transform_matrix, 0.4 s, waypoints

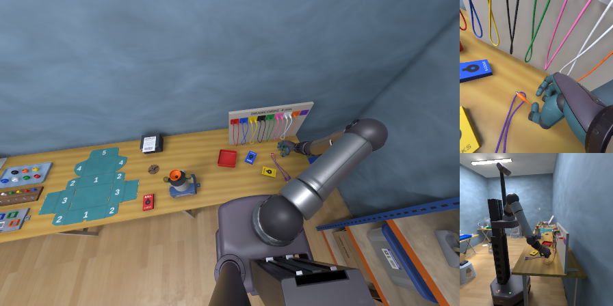R 499 -236 33, -4 33 -94, 99 14 0, 7, tips 18 31 106, 18 63 107, 7 43 74, -10 40 66, -21 40 59. Base. Camera 10 145 901, 51 -5 -86, -10 -99 0
matrix: -0.129 0.991 -0.045 0.499 0.936 0.136 0.325 -0.236 0.328 0.000 -0.945 0.033; gripper: 0.007; thumb: 0.018 0.031 0.106; index: 0.018 0.063 0.107; middle: 0.007 0.043 0.074; ring: -0.010 0.040 0.066; little: -0.021 0.040 0.059
base: 0.000 0.000 0.000

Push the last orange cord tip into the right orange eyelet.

matrix: -0.117 0.992 -0.044 0.495 0.939 0.125 0.320 -0.221 0.323 -0.004 -0.946 -0.007; gripper: 0.000; thumb: 0.018 0.033 0.105; index: 0.019 0.059 0.107; little: -0.021 0.040 0.058
base: 0.000 0.000 0.001
